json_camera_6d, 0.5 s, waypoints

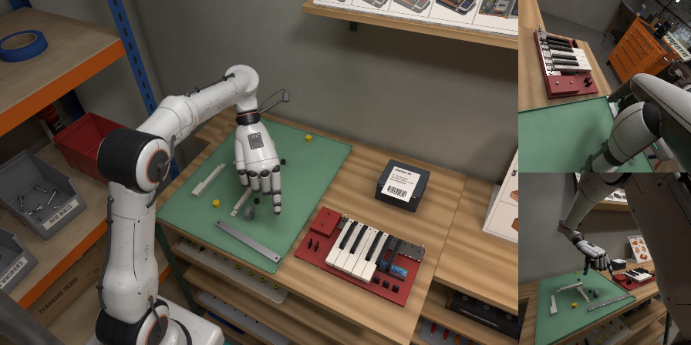R 32 41 1093, 12 70 70, 20 68 -71, 99, tips 22 -15 175, 21 148 176, 9 62 106, -14 58 94, -30 56 84. Base. Camera 1801, -9 -69 -71
{"arm": {"position": [0.032, 0.041, 1.093], "rotation": [0.973, -0.225, 0.055, 0.197, 0.678, -0.708], "gripper": 0.099, "thumb": [0.022, -0.015, 0.175], "index": [0.021, 0.148, 0.176], "middle": [0.009, 0.062, 0.106], "ring": [-0.014, 0.058, 0.094], "little": [-0.030, 0.056, 0.084]}, "base": [0.000, 0.000, 0.000]}

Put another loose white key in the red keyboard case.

{"arm": {"position": [-0.027, 0.023, 1.146], "rotation": [0.919, 0.220, -0.327, -0.386, 0.672, -0.632], "gripper": 0.100, "thumb": [0.022, -0.016, 0.175], "index": [0.021, 0.148, 0.176], "middle": [0.009, 0.062, 0.106], "ring": [-0.014, 0.058, 0.094], "little": [-0.030, 0.056, 0.084]}, "base": [0.000, 0.000, 0.000]}
